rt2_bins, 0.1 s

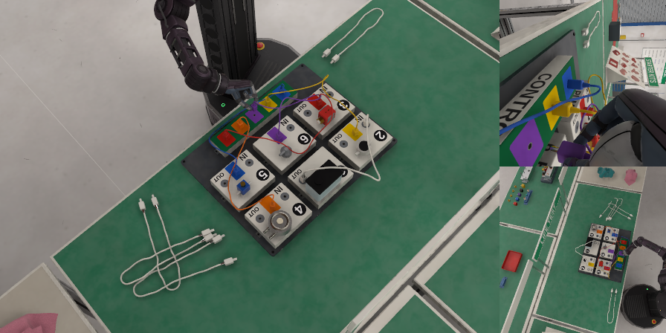R 271 -494 94, 67 -23 -70, 38 92 6, 5, tips 13 27 104, 13 51 105, 6 38 52, -8 35 47, -18 35 43. Base. Camera 739 -1257 1486, -24 37 -90, 89 46 -5

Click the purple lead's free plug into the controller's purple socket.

0 128 128 127 128 128 128 255 128 128 128 128 128 128 128 128 128 128 128 128 128 128 128 128 128 128
